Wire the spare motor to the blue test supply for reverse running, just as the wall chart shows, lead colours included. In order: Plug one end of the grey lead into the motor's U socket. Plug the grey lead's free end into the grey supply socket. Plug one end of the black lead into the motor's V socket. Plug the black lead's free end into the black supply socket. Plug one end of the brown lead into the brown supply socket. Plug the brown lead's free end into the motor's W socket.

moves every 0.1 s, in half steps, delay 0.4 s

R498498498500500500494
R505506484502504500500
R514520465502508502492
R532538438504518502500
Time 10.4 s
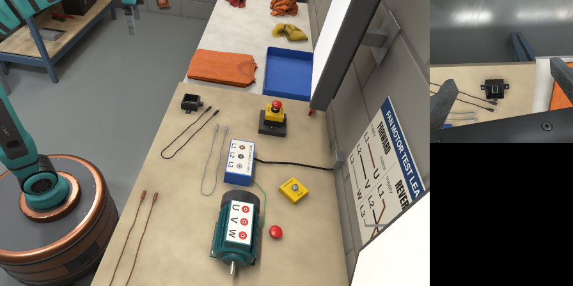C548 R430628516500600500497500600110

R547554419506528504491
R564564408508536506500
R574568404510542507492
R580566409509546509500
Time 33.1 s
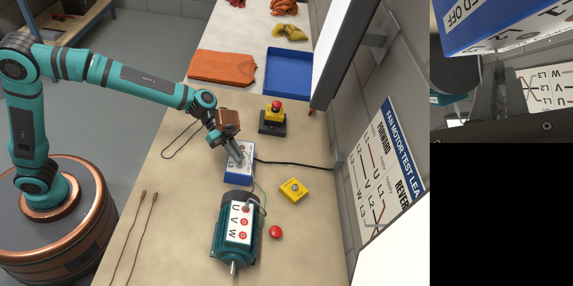C548 R532683403559542431576500565010

hold
hold
R498506498
R498500498
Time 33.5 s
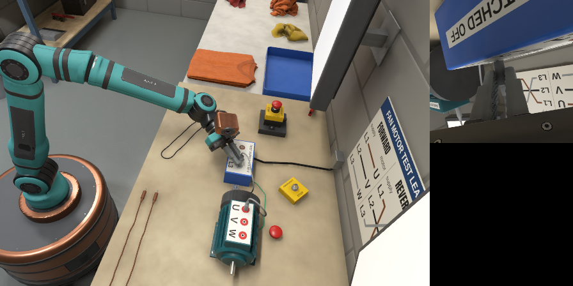C548 R532686403560541431576500565010

R498496498
R498494498
hold
hold
R498494500500500500511
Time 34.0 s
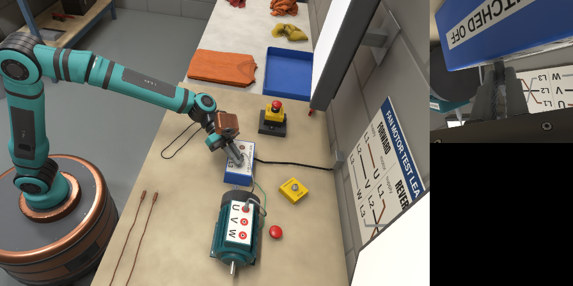C548 R532686403559542431576500565010

hold
hold
hold
R496496504
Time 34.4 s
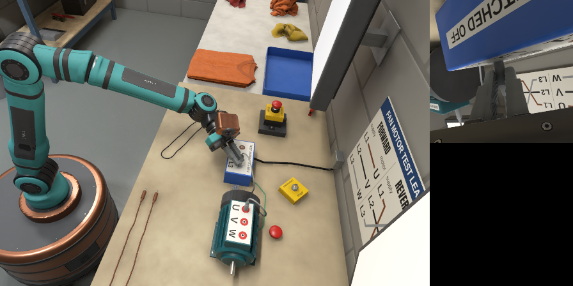C548 R532686403559542431576500565018

R483486519
R468476538502502500500
R452464563510506501500
R445462577520512501500
R451466583530518502500
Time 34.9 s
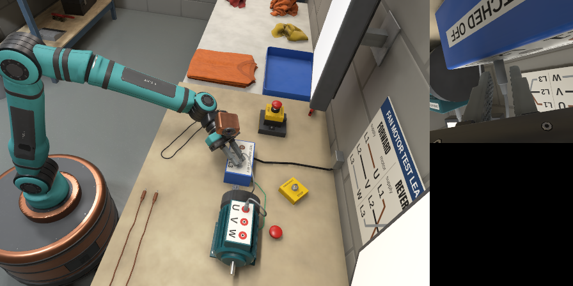C548 R531686403559542431576500565021

R457472578538522502500
R468482572542524503500
R474486565542524503509
R478488563542524503500
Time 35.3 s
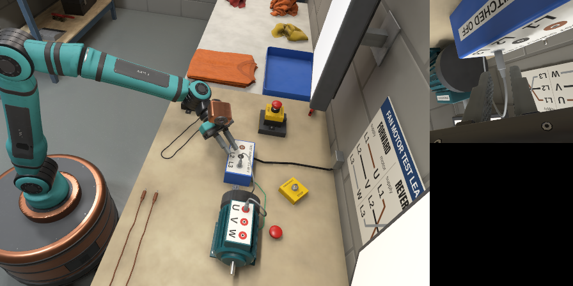C548 R523680415555548432579495561021

R480490559542526503500
R483492557542526503500
R485494557542526503500
R487496557542524503500
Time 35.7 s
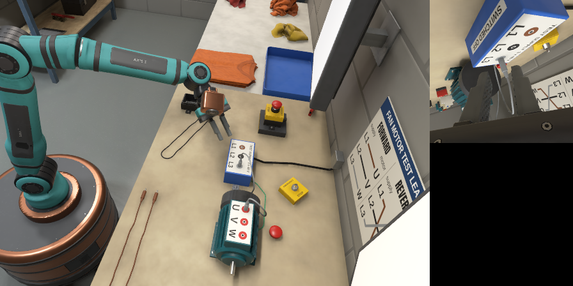C548 R518677426545564438587483547030

R487496557542524503500
R489496557542524503500
R489498557542524503500
R489500557542524503500
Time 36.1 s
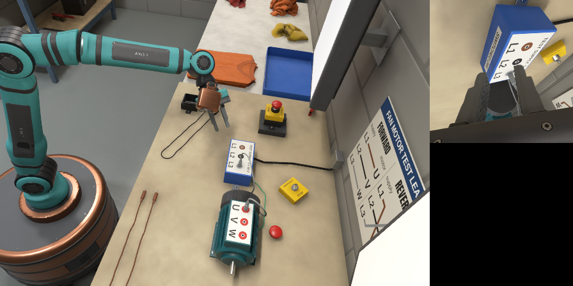C548 R516677436536579450593476528030

R491500558542524503500
R491500558542524503500
R490502560542524503500
R490504560542524503500
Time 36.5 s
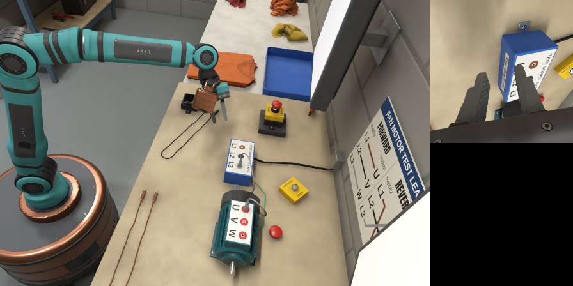C548 R514677446529589465596472508030

R490506562542524503500
R490510562542524503500
R490512562542524503500
R490514562542524503500
